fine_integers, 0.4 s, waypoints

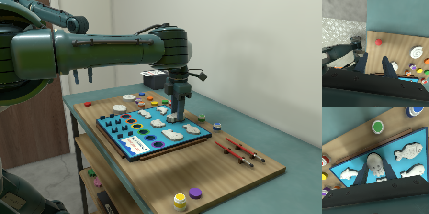R 563 -82 57, 0 0 -100, -27 -96 0, 41. L 356 249 135, 0 0 -100, 98 -21 0, 41. Base. Camera 3 -742 431, 55 75 -38, 81 -59 1
56304,-8175,5686,-31113,4287,9,4055,35646,24884,13458,-24467,-19703,-50,4077,0,0,0

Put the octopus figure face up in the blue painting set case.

56352,-8157,4794,-31112,4286,6,3067,35642,24904,13475,-24466,-19703,-51,4077,-23,-6,-1
